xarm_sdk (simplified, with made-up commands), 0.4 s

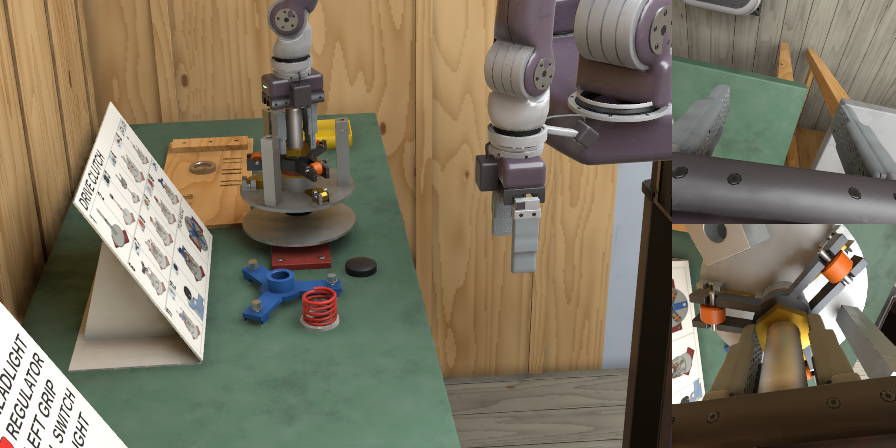R 468 -253 179, 0 0 -100, -95 -31 0, 43. L 230 330 250, 0 0 -100, 0 100 0, 94. Base. Camera 537 1544 856, -7 -90 -42, -100 9 -3
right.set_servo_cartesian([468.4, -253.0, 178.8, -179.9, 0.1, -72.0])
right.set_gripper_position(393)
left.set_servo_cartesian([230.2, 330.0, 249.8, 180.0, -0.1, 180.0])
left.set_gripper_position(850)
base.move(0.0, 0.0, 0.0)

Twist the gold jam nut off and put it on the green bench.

right.set_servo_cartesian([468.3, -254.6, 183.0, -180.3, 0.2, -38.1])
right.set_gripper_position(303)
left.set_servo_cartesian([230.1, 329.7, 249.9, 179.9, -0.1, 180.0])
base.move(0.1, -0.1, 0.0)
